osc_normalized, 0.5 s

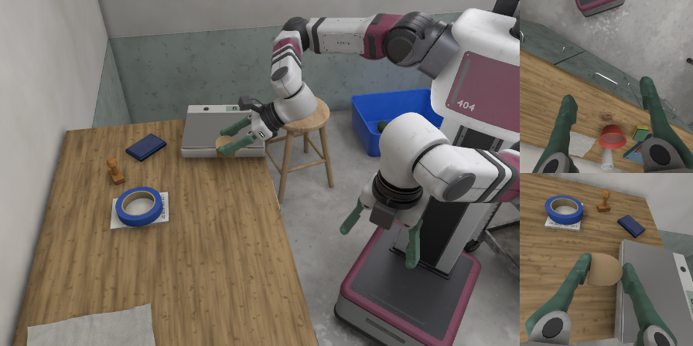R 376 -504 98, 47 -67 -57, -82 -57 0, 48. L 524 -61 200, 0 0 -100, 0 100 0, 100. Camera 972 12 756, -59 -41 -70, -58 82 0

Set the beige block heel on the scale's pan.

[-0.373, -0.344, 0.001, -0.001, -0.010, -0.568, 0.33, 0.000, 0.000, 0.000, 0.000, 0.000, 0.000, -1.00]
